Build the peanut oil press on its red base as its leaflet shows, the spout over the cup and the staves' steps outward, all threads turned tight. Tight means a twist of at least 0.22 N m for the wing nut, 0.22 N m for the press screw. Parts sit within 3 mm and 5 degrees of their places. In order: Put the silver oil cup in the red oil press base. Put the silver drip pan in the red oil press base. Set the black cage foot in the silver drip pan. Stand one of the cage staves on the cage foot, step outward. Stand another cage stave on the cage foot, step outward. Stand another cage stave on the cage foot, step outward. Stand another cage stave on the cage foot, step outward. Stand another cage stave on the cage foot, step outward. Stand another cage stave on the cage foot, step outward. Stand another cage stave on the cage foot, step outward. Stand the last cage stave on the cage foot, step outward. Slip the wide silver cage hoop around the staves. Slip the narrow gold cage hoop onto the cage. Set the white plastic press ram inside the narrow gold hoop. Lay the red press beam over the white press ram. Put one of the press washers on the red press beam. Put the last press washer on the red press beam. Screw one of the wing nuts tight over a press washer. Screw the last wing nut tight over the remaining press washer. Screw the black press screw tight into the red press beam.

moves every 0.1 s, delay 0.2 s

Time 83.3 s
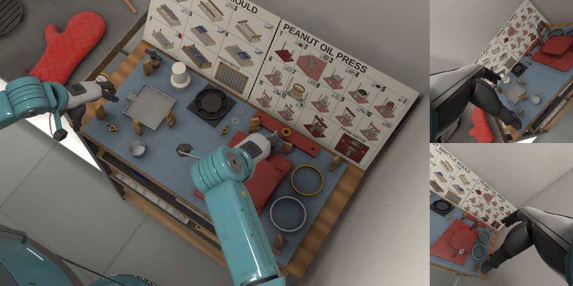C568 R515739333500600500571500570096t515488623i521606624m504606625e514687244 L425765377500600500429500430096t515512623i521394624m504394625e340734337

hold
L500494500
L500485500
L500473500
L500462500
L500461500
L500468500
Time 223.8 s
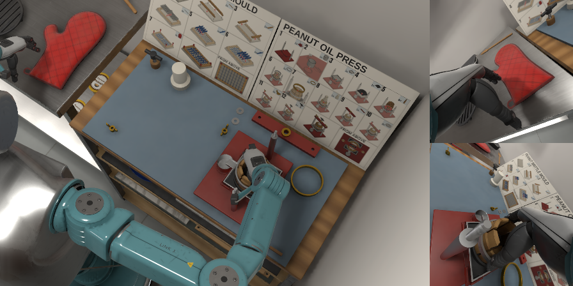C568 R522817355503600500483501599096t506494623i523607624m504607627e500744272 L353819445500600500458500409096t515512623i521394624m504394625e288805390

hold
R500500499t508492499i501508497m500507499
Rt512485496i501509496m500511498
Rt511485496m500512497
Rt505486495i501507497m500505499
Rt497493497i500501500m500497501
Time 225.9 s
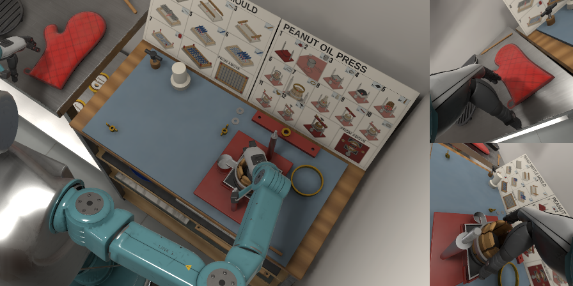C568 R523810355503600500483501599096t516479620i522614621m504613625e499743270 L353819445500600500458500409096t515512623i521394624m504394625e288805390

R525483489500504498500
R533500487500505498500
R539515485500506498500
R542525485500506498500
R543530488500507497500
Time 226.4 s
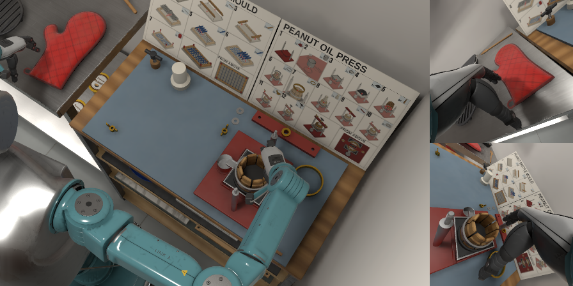C568 R537804349506600500491501600096t516478619i522613621m504613625e498743269 L353819445500600500458500409096t515512623i521394624m504394625e288805390

R542531498500507497500
R539531512500507497500
R534532523500507497500
R527535528500506497500
R520536526500505497500
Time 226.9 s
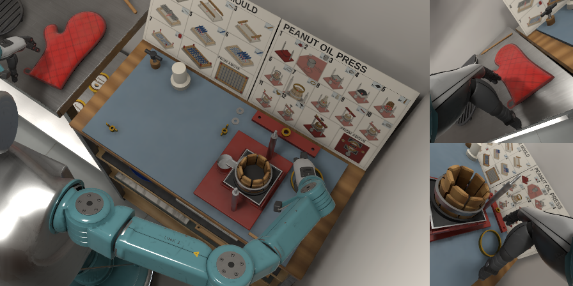C568 R558820351510600499503501600096t516478619i522613621m504613625e505750283 L353819445500600500458500409096t515512623i521394624m504394625e288805390

R512535517
R505529508
R501518503
R500508501
hold
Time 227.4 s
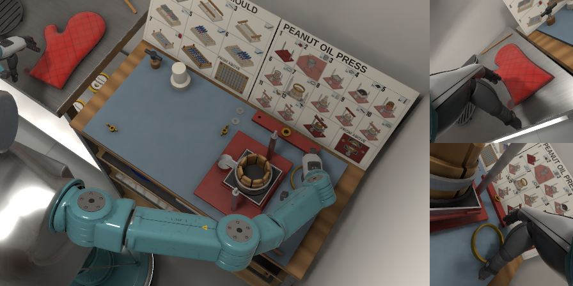C568 R564836359512599499507500600096t516478619i522613621m504613625e507759297 L353819445500600500458500409096t515512623i521394624m504394625e288805390

R500501500
hold
hold
R499508500500501500500
R499515500
R499514500
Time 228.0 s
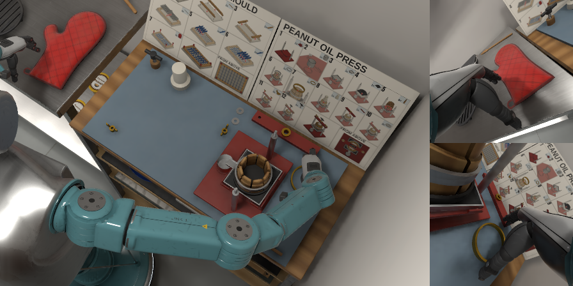C568 R564837359512599499508500600096t516478619i522613621m504613625e507759298 L353819445500600500458500409096t515512623i521394624m504394625e288805390

R500508500499500500500
R500504499
R500501500
hold
hold
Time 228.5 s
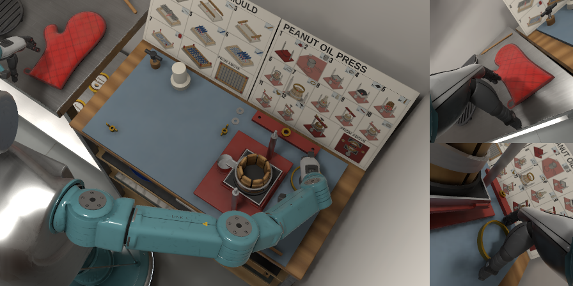C568 R564842358512599498508501600096t516478619i522613621m504613625e507762299 L353819445500600500458500409096t515512623i521394624m504394625e288805390

hold
Rt500511504i500492503m500488502
Rt498517505i500490504m500483503
Rt497523505i500491503m500483502
Rt497517503i500493502m500487500
Rt497513502i500495501m500487499
Rt495513502i500495501m501483500
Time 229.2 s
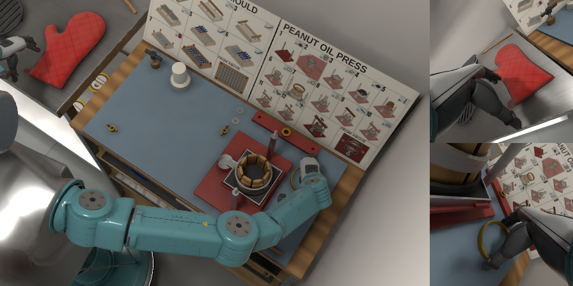C568 R564842359512599498508501600092t514494624i522603625m504599627e507762299 L353819445500600500458500409096t515512623i521394624m504394625e288805390

Rt493514502i500494501
Rt492515501i500494501m501485500
Rt494517501i500493500m500486500
Rt499517502i500493500m500487500
hold
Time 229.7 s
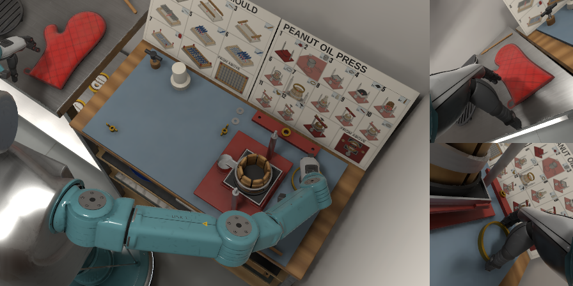C568 R564842359512599498508501600089t506493623i522597626m504598627e507762299 L353819445500600500458500409096t515512623i521394624m504394625e288805390

hold
R500496500
R500491500
R500482499
R500472499
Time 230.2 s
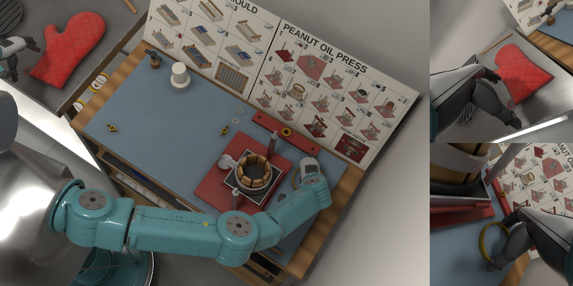C568 R564841359512599498508501600089t506493623i522596625m504597627e507761299 L353819445500600500458500409096t515512623i521394624m504394625e288805390

R500459500
R499449500
R496446499
R490448498
R478456494
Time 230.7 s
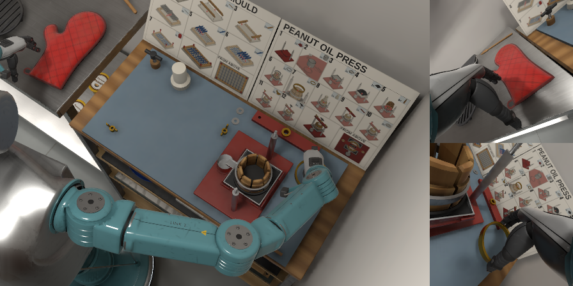C568 R564822358512599498508501600089t506493623i522596625m504597627e507752290 L353819445500600500458500409096t515512623i521394624m504394625e288805390

R466465491
R456473491501501500500e484490462 Le500500500
R450479493
R447483498
R448485503
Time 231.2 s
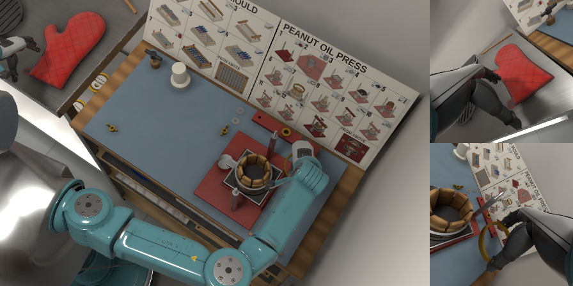C568 R548802355513599498510500600089t506493623i522596625m504597627e500745272 L353819445500600500458500409096t515512623i521394624m504394625e288805390

R454490507
R462497508
R475509506500500501500
R487518503
R495517501500500501500
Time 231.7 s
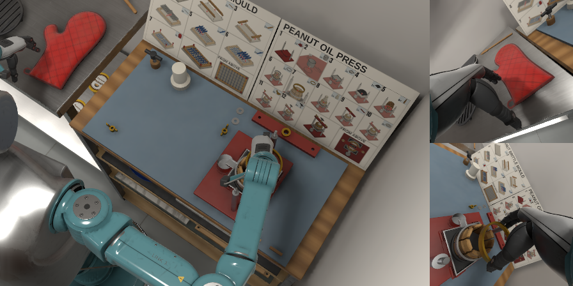C568 R524797357513599498510500600089t506493623i522596625m504597627e496743265 L353819445500600500458500409096t515512623i521394624m504394625e288805390

R498510500
R500504500
hold
hold
hold
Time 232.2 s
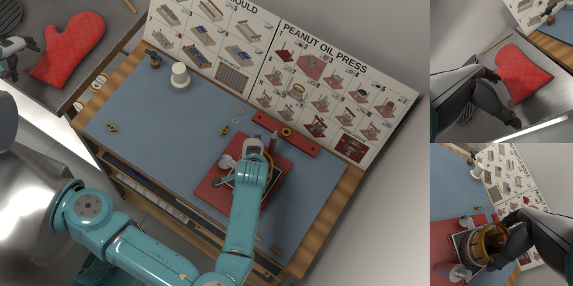C568 R522803357512599498510501600089t506493623i522596625m504597627e496743266 L353819445500600500458500409096t515512623i521394624m504394625e288805390

R500501500
R500503500499500499500
R500504500499500498500
R500503501
R500502500
R500503500
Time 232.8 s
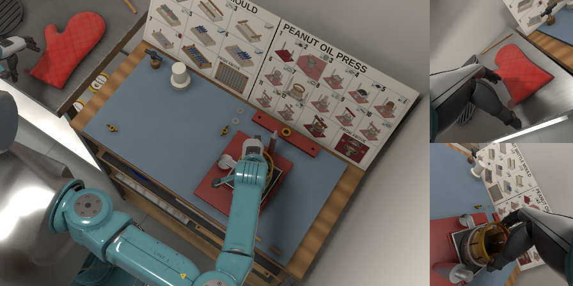C568 R522805357514599497510501600089t506493623i522596625m504597627e497743266 L353819445500600500458500409096t515512623i521394624m504394625e288805390

R500504499
R500504500
R500504500
R500505500
R500505500
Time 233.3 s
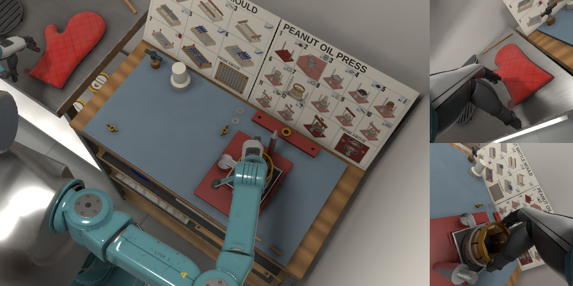C568 R522807357514599497510501600089t506493623i522596625m504597627e497743267 L353819445500600500458500409096t515512623i521394624m504394625e288805390

R500505500
R499505500
R499505500
R500505500
R500505500
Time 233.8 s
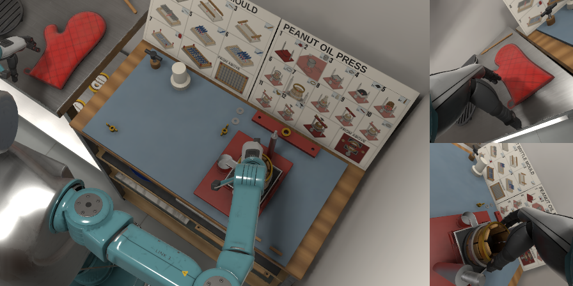C568 R522810357514599497510501600089t506493623i522596625m504597627e497743267 L353819445500600500458500409096t515512623i521394624m504394625e288805390

R500504500
hold
hold
Rt503512502i500496500m500490500
Rt501504501i500499500m500497500
Rt499500500i500501500m500501500
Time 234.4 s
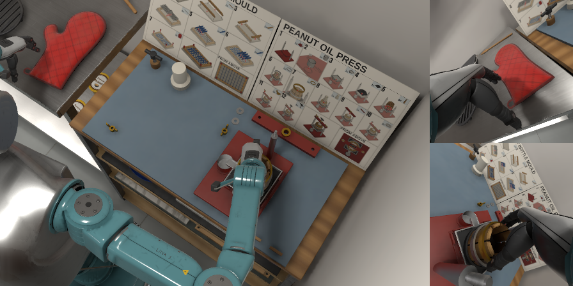C568 R522811357514599498510501600089t506492623i522596625m504597627e497743268 L353819445500600500458500409096t515512623i521394624m504394625e288805390

Rt499499500i500501500m500502500
Rt499499500i500502500m500502500
Rt500499499i500502500m500502500
Rt501497499i500507500m500503500
Rt505497500i501507499m501505499
Rt507498500m502505499
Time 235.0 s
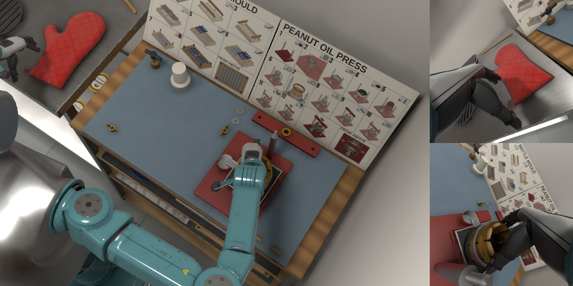C568 R522812357514599497510501599096t506489622i522602625m504601627e497743268 L353819445500600500458500409096t515512623i521394624m504394625e288805390

Rt506500501
Rt504500500
Rt502500501i501504499
hold
hold
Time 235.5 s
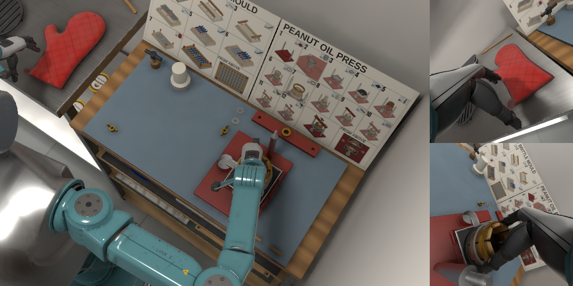C568 R522812357514599497510501600096t514487623i523603625m506606626e497743268 L353819445500600500458500409096t515512623i521394624m504394625e288805390

Rt501501500
R500498500
R500495500
R500491500
R500487500e498504496
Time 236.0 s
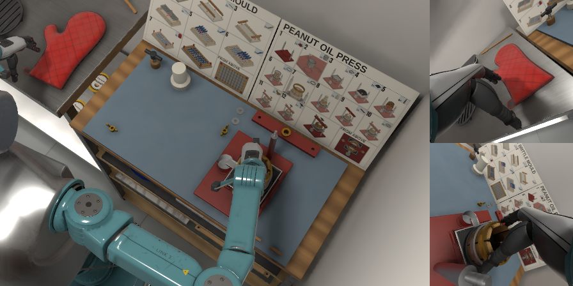C568 R522811357514599497510501600096t515488622i524605625m506606626e497743268 L353819445500600500458500409096t515512623i521394624m504394625e288805390

R500486500e498503497
R500487500
R500491500
R500494501
R500497500
